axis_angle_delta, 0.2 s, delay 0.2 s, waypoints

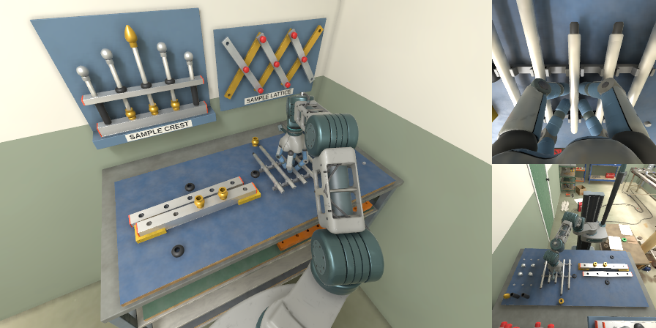R 547 -327 47, -10 0 -100, -70 -71 7, 25, tips 0 -21 158, 23 0 158, 0 23 158, -21 0 159. Base. Head -25 43. Camera 15 128 684, 66 -31 -68, -42 -91 0

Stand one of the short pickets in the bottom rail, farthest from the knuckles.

position: 0.0 0.0 0.1; rotation: 0.11 0.97 0.21 0.5; gripper: 0.7; thumb: 0.0 2.3 -1.4; index: -3.5 0.0 -2.4; middle: 0.0 -3.6 -2.4; ring: 3.5 0.0 -2.4
base: 0.0 0.0 0.0
